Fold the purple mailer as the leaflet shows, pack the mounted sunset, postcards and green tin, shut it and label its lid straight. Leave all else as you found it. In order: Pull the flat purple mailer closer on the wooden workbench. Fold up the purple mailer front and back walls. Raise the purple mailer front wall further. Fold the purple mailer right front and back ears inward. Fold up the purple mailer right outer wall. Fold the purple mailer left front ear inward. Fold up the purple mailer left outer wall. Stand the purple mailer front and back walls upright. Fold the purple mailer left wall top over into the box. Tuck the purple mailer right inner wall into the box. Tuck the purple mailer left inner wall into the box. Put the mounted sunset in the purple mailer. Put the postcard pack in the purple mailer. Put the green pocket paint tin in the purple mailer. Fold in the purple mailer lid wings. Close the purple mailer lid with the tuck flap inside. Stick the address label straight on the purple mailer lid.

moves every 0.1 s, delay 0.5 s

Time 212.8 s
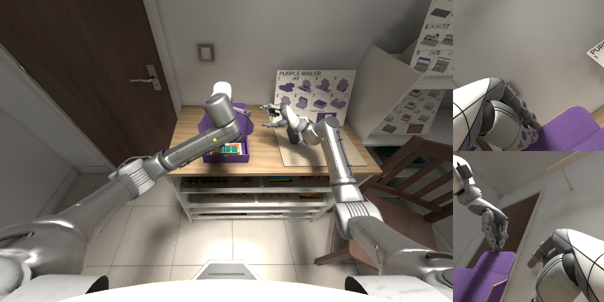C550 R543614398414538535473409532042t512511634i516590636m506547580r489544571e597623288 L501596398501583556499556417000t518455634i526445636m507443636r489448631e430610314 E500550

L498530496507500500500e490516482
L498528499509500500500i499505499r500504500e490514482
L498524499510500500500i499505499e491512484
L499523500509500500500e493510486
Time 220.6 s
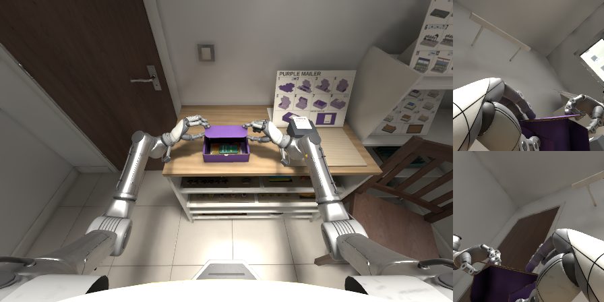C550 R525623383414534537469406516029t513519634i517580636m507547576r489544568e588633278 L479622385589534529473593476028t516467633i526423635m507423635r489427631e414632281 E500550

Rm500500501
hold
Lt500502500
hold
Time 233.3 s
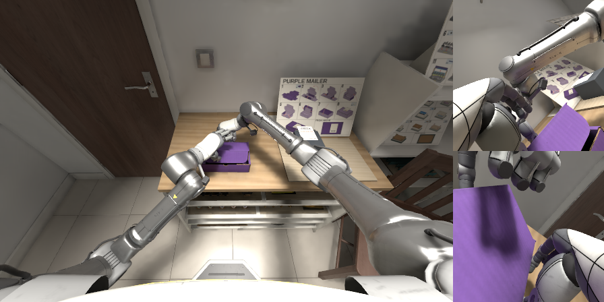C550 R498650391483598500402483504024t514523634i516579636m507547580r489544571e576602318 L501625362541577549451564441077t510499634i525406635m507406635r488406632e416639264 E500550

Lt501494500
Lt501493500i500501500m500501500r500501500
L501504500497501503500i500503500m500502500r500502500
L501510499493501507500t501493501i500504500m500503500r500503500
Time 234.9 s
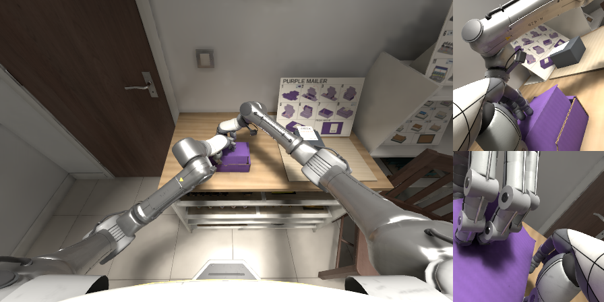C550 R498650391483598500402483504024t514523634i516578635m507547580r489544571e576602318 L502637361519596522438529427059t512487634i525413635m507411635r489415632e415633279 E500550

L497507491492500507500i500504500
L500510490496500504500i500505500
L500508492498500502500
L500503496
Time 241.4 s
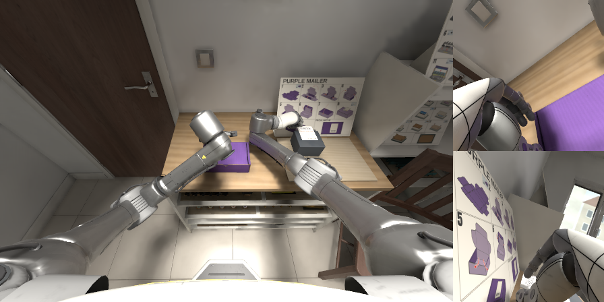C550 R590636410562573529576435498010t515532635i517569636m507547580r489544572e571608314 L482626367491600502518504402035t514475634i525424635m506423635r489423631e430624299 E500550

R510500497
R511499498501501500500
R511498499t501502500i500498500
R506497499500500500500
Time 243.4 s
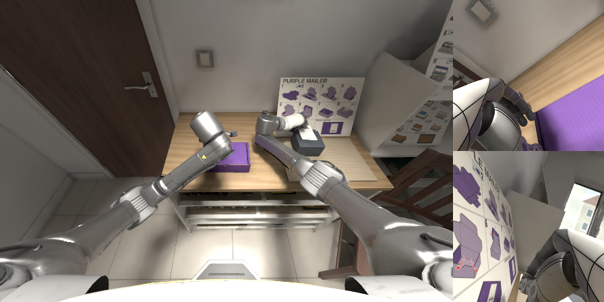C550 R597638408562573529576436498000t518546631i518556633m507547572r489544564e576610312 L482626367491600502518504402035t514475634i525424635m506423635r489423631e430624299 E500550

R500484495t504533481
R500483495t504533481e508495502
R500483496t504533481
R500482497t503533481i507467478
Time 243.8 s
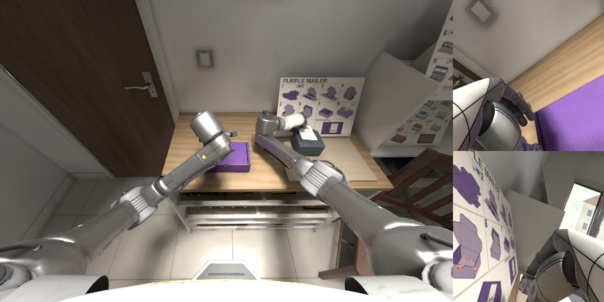C550 R597637408562573529576436498000t518546631i518556633m507548568r489545561e575610312 L482626367491600502518504402035t514475634i525424635m506423635r489423631e430624299 E500550

R500482499t503533481
R499482500t503533481
R499483501t503533481
R499483501t503533481i507467478
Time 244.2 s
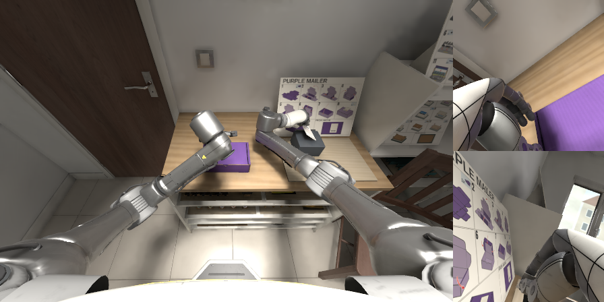C550 R597631407562573529576436498000t518546631i518556633m507548568r489547560e579609312 L482626367491600502518504402035t514475634i525424635m506423635r489423631e430624299 E500550

R500483502t503533481
R500483503t503532481
R500488502t503532482
Rt503532482
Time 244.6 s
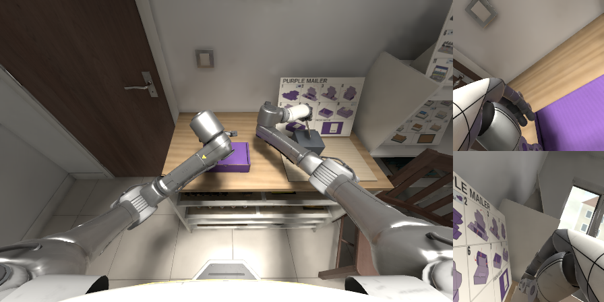C550 R597623407562573529577436498000t518546631i519556633m507548568r489547560e582607312 L482626367491600502518504402035t514475634i525424635m506423635r489423631e430624299 E500550

Rt503533482
Rt503533481
R499499498t503532481
R494498495497495503500t503532481
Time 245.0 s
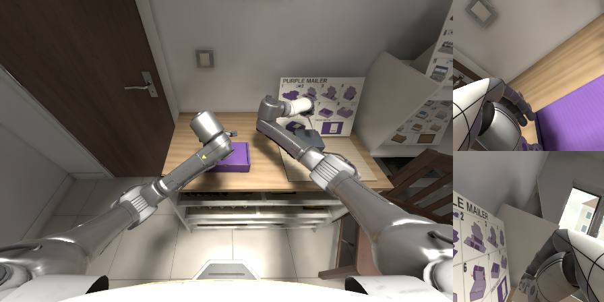C550 R597617409562573529576436498000t518546631i518556633m507548568r489547560e582604314 L482626367491600502518504402035t514475634i525424635m506423635r489423631e430624299 E500550

R487497491493489506500t503532481
R483496488490486508500t503532481 L500499499500501499500
R482496488490486508500t503532481e513504492
R483496489490486508500t503532481i507466477e512502494 L500499500500501499500
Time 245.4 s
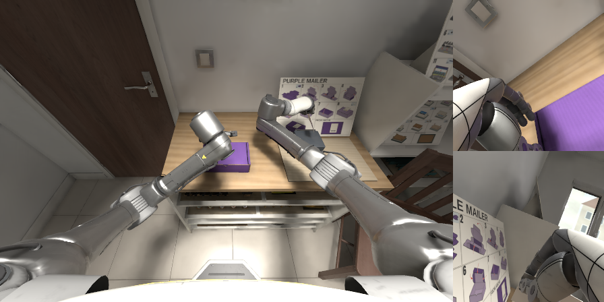C550 R597616409562573529576436498000t518546631i518556633m507548568r489547560e582604315 L482626367491600502518504402035t514475634i525424635m506423635r489423631e430624299 E500550

R483497489490486508500t503532481e509502494 L500500500500502499500
R483497489490486508500t503532481 L500500500
R482497489490486507500t503532481 L500499499500501499500
R482497490491485507500t503532481 L500499499500501499500
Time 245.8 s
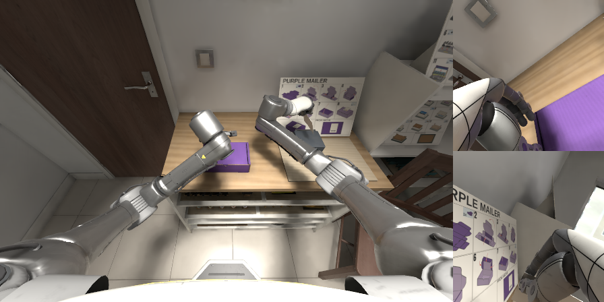C550 R591616405550581529581444517000t518546631i518556633m507548568r489547560e587607311 L482626368491600502517503402035t514475634i525424635m506423635r489423631e430624299 E500550

R482497490491485507500t503532482 L500499500500502499500
R483498489492485506500t503532482
R483498489493484506500t503532482 L500500499500501499500
R484498490493483505500t503532482 L500500499500501499500
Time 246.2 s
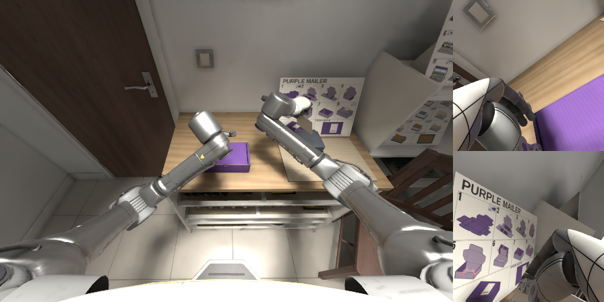C550 R583616401534591526580458542000t518546631i519556633m507548568r489547560e592608308 L482627368492600502515503401035t514475634i525424635m506423635r489423631e429624299 E500550

R484499490494482504500t503532482e511499495 L500499499501502499500
R484499490495482504500t503532482
R484498490496482504500t503532482 L500500500500501500500
R484499490496482504500t503532482 L500500500500501499500
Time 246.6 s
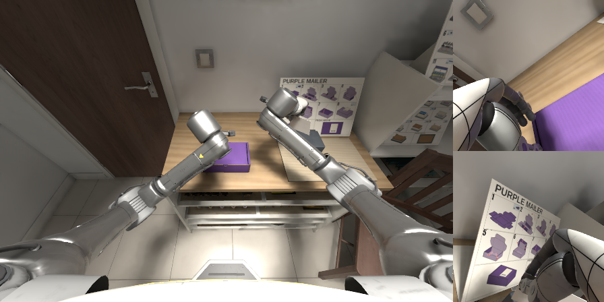C550 R574616396520596520571472565000t518546631i519556633m507548568r489547560e594610305 L483627368494600502513503401035t514475634i525424635m506423635r489423631e429624298 E500550

R484500490496482504500t503532482 L500499500500501499500
R484499491496482504500t503532482 L499499499500502499500
R484499491496481504500t503532482 L499499499
R483500490497481504500t503532482 L500500499500501499500
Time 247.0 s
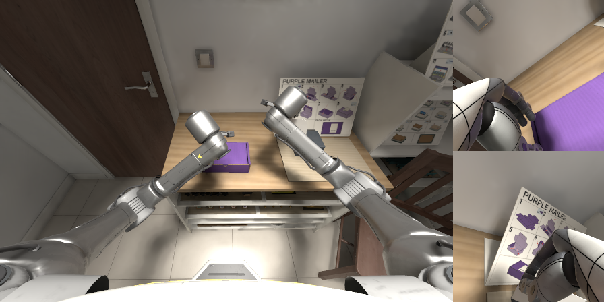C550 R567615392509598515552482584000t518546631i519556633m507548568r489547560e599610302 L483627368495600502511503401035t514475634i525424635m506423635r489423631e428625298 E500550

R483500490497482504500t503532482 L500500500500501499500
R484499490498482504500t503532482
R484500491499482505500t503532482e510497495 L500499500500502500500
R484501490499482505500t503532482e510498495 L500499499500502499500
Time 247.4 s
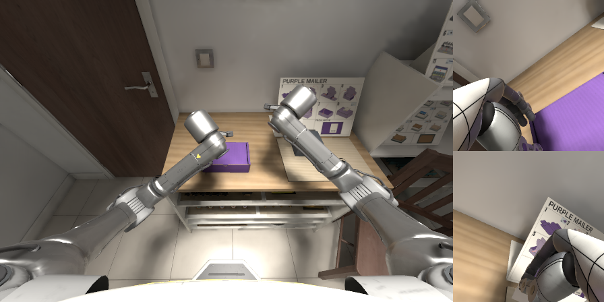C550 R559616388500599511527490596000t518546631i519556633m507548568r489547560e602611300 L483627369496600502509503400035t514475634i525424635m506423635r489423631e428625298 E500550

R484501490500481504500t503532482i507466477 L500499499500501499500e496498502
R484501490500481504500t503532482 L499499500500501499500
R484501491500482505500t503532482 L499499500500502499500
R484501491501482505500t503532482 L500500499
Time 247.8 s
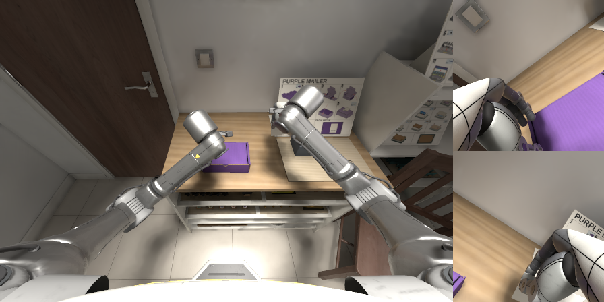C550 R552616384492600506500494600000t518546631i519556633m507548568r489547560e605611297 L483627369497600502507502400035t514475634i525424635m506423635r489423631e427625298 E500550

R484501490501482505500t503532482 L500499499500501499500i500499500
R484501490501482505500t503532482 L500499499500501499500
R483502491501482505500t503532482 L500499500500502499500
R483502491501481505500t503532482
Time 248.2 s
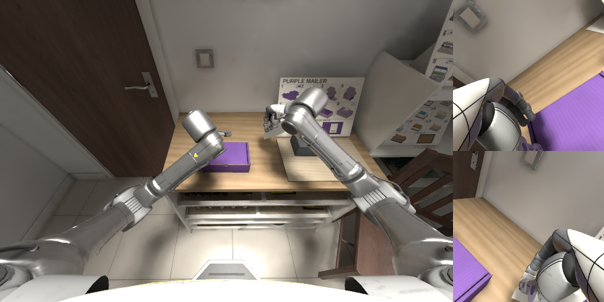C550 R544617380486599502472494596000t518546631i519556633m507548568r489547560e609610295 L483627369498600502505502400035t514475634i525424635m506423635r489423631e426624298 E500550

R483502490501482506500t503532482 L499500500500501499500
R482502490501483507500t503532482 L500500499500501499500
R482503490501483508500t503532482
R482503490502483509500t503532482 L500499499500502500500
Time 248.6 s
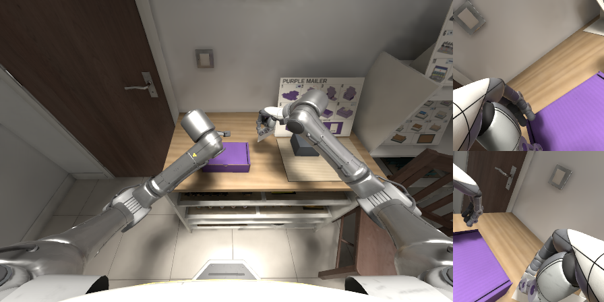C550 R537618376479598499447489584000t518546631i519556633m507548568r489547560e611609294 L484627369499600502503502400036t514475634i525423635m506423635r489423631e425624298 E500550

R482503490502483509500t503532482 L500500500500502499500
R481503490502483510500t503531482
R480504489502484510500t503531482 L499499499500501499500
R481505489502484510500t503531482e484508505 L499499499500502499500
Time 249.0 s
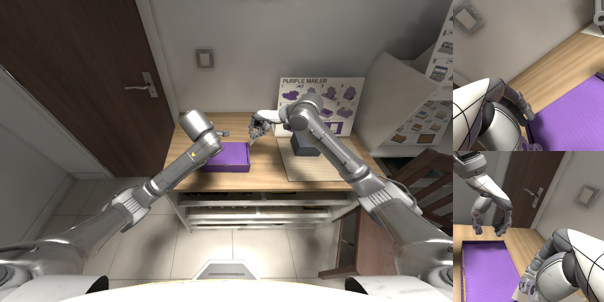C550 R529619372471596494428482567000t518546631i519556633m507548568r489547560e612609294 L484628370501600501501501400036t514475634i525423635m506423635r489423631e425624297 E500550

R481504489502484510500t503531482e482508506
R481504490502484509500t503531482e481506508 L500500500500501499500
R481504490502484509500t503531482
R487502493501489506500t503531482 L499499499500501500500
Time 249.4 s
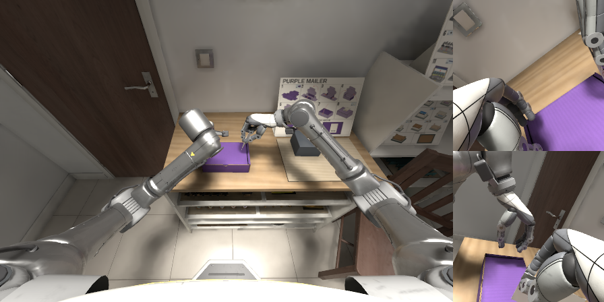C550 R520620367460591489416469545000t518546631i519556633m507548568r489547560e609610295 L484628370501600501499501400036t514475634i525423635m506423635r489423631e424624297 E500550

R495500496t503531482i508466476 L499499499
R499499498t503531482
Rt503531482
Rt503531482
